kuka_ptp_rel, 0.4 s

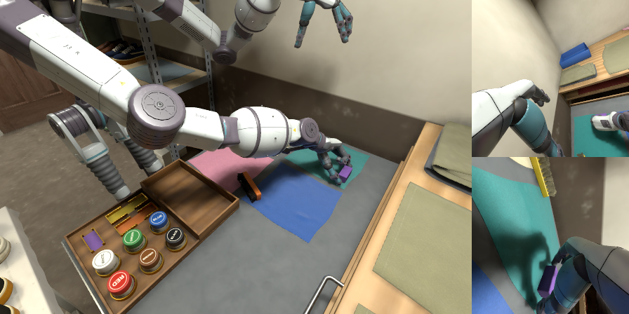R joints 70 -7 -84 46 15 -24 -10, 832 303 25, 70 -12 -71, 17 99 0, 58, tips 22 5 153, 21 111 155, 8 54 93. L joints 36 44 5 126 32 -96 29, 634 427 420, 17 4 -98, -96 -22 -18, 119, tips 21 14 152, 30 -130 154, 6 -130 154. Torso joints 527. Base. Camera 804 -412 606, -39 66 -64, 87 50 -2

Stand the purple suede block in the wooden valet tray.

R: GRIP(47.2)
R: SET_thumb({thumb_x -0.3, thumb_y 6.3, thumb_z 0.0})
R: SET_index({index_x -0.4, index_y -6.9, index_z 0.0})
